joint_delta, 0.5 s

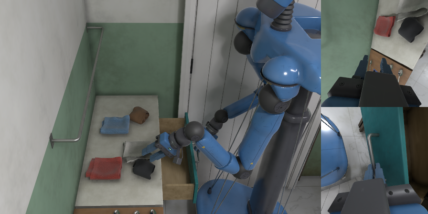R joints -18 -43 115 10 -35 -84, 266 -130 689, 54 29 -79, 82 0 57, 10. L joints 6 4 139 10 -93 -93, 535 227 1019, 76 -9 -64, -64 0 -77, 39. Torso joints 626. Base. Camera 543 1187 2014, -4 -79 -62, -100 4 2

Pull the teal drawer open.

R510484508535478475496 L499499503500499500500 B500500500
